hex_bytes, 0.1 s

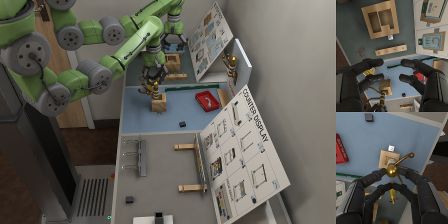R -58 739 985, 0 100 0, -95 0 -30, 21, tips 19 -18 146, 18 19 147, -18 6 142, -18 -6 142. L 28 706 1196, 0 100 0, 99 0 -16, 32, tips 18 24 130, 18 -24 130, -18 -24 131, -18 24 130. Base. Camera 887, 0 69 73, 100 0 0

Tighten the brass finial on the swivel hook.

8077CE8007FF801ADBF37800800800800800800800800800800800800800800800800800800BE6800800800800800800800800800800800800800800800
